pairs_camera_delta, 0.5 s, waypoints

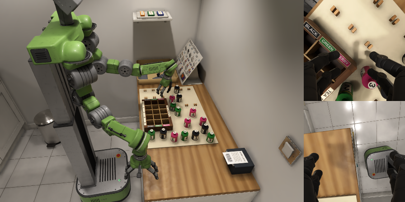R -50 351 926, 0 77 64, -100 0 0, 126, tips 18 -74 147, 18 74 147, -18 74 147, -18 -74 147. L 88 -67 1481, -16 68 72, 66 -47 59, 54, tips 18 35 146, 18 -35 146, -18 -34 146, -18 35 146. Base. Camera 992, 0 -77 -63

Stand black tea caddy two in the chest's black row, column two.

R: position x=+0 y=+0 z=+0 index index_x=+0 index_y=+0 index_z=+0 middle middle_x=+0 middle_y=+0 middle_z=+0 | L: position x=+44 y=-32 z=+35 rotation rx=+6.9 ry=+22.3 rz=+23.7 grip=+1 thumb thumb_x=+0 thumb_y=+0 thumb_z=+0 index index_x=+0 index_y=+0 index_z=+0 middle middle_x=+0 middle_y=+0 middle_z=+0 ring ring_x=+0 ring_y=+0 ring_z=+0 | base forward=+0 left=+0 turn_left=+0.0
